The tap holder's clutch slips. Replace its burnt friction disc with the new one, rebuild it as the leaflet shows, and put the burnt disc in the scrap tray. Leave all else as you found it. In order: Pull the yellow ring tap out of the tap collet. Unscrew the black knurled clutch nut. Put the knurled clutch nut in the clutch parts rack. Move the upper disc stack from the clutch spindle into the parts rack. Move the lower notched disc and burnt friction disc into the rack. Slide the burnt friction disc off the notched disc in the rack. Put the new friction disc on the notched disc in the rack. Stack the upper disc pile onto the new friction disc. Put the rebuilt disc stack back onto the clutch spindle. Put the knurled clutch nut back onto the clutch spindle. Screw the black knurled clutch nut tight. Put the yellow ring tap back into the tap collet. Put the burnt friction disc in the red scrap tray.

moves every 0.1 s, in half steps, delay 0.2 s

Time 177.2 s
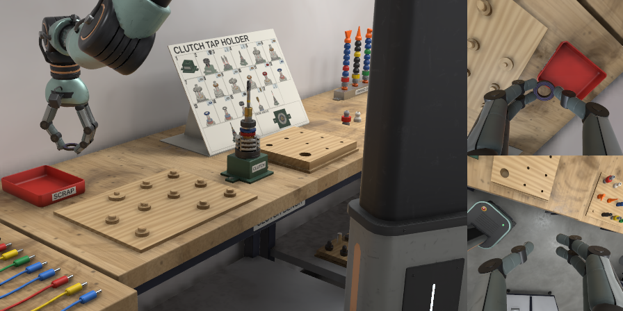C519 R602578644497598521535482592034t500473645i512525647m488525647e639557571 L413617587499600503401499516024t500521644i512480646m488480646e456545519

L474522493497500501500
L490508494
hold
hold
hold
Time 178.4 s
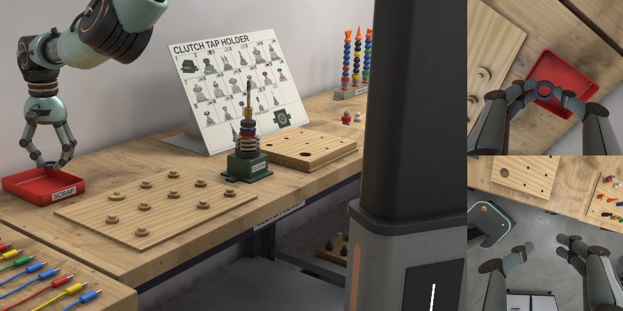C519 R602578644497598521535482592034t500473645i512525647m488525647e639557571 L406623585500600500401500516024t500521644i512480646m488480646e455543526

hold
L499500502501506503500
L498504503503514504500
L498510508503526506500
L494516510506536510500
L493518512506542515500
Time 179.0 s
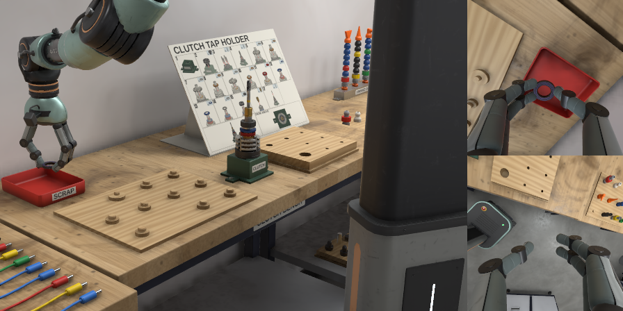C519 R602578644497598521535482592034t500473645i512525647m488525647e639557571 L405625586497600502404497527024t500521644i512480646m488480646e456544526

L493520512506544515500m500522491
L494518510504538514500
L495518509503530511500
L497526505502520508500
L499532502502510505500
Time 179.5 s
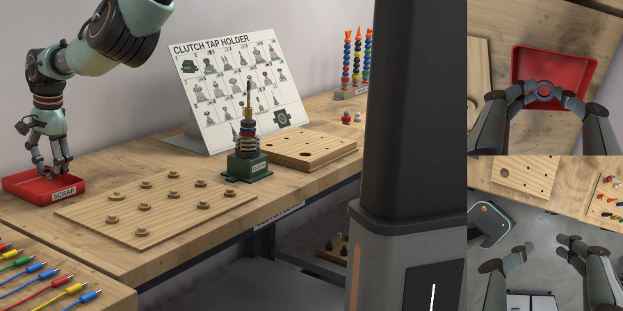C519 R602578644497598521535482592034t500473645i512525647m488525647e639557571 L403631590488599509421485559024t500521644i512480646m488480646e458545528

L500530500
L502522501
L503512499
hold
hold
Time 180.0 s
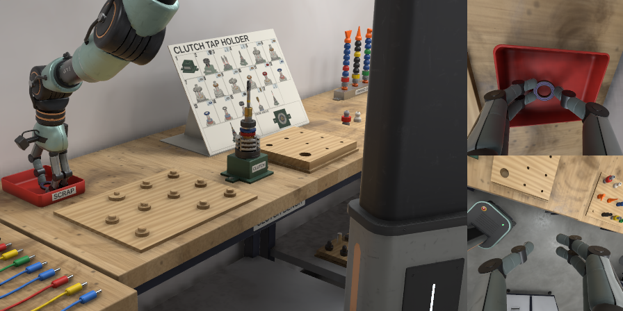C519 R602578644497598521535482592034t500473645i512525647m488525647e639557571 L402638591486598510424483563024t500521644i512480646m488480646e459545532

hold
Lt500479492i500516495m500517494
L502498497t500493498i500506499m500506499
Lt500501500i500499500m500499500
L502494497t500502500i500498500m500498500
L501484498t500502500i500496500m500496500
L498468499t500503500i500496500m500496500
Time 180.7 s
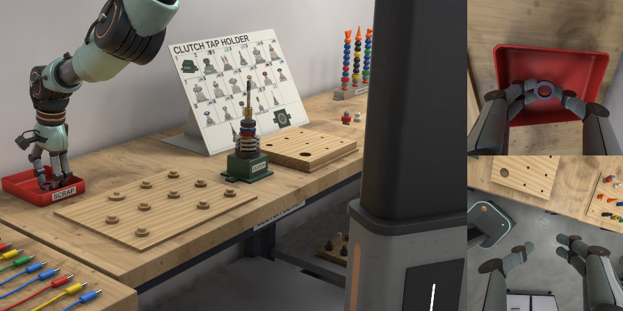C519 R602578644497598521535482592034t500473645i512525647m488525647e639557571 L402638591486598510424483563028t500524645i512479646m488479646e460545532

L503440495t500508500i500491500m500491500
L508416493t500506500i500493500m500493500
L515404485
L524400481
L531406478
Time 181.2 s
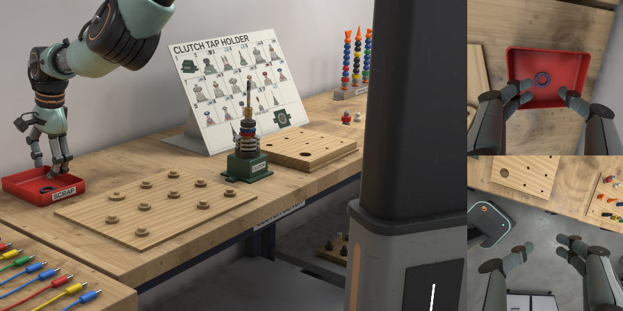C519 R602578644497598521535482592034t500473645i512525647m488525647e639557571 L403623590485598510424482563043t500531645i512470646m488470646e456545519

L531416478
L523440483t500501500
L515464490
L507482495
hold
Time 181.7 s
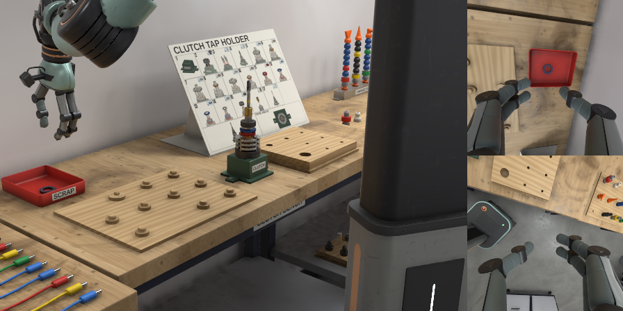C519 R602578644497598521535482592034t500473645i512525647m488525647e639557571 L410602585485598510424482563045t500532645i512469646m488469646e450539506

hold
hold
hold
hold
hold
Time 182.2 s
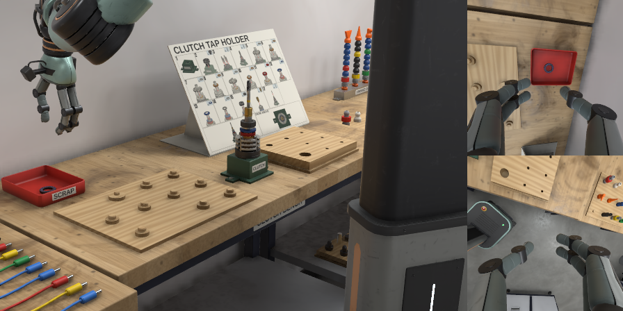C519 R602578644497598521535482592034t500473645i512525647m488525647e639557571 L411601585486598510424483563045t500532645i512469646m488469646e450539506

hold
hold
hold
hold
hold
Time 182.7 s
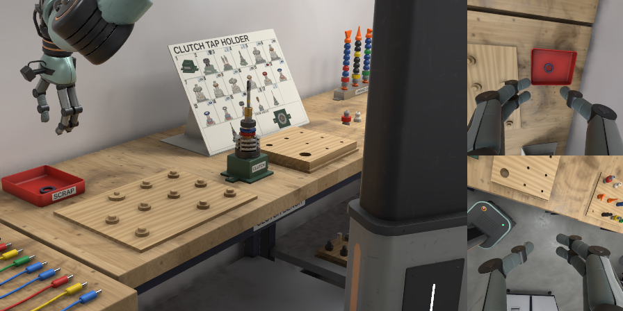C519 R602578644497598521535482592034t500473645i512525647m488525647e639557571 L410601585486598510424483563045t500532645i512469646m488469646e450539506

done
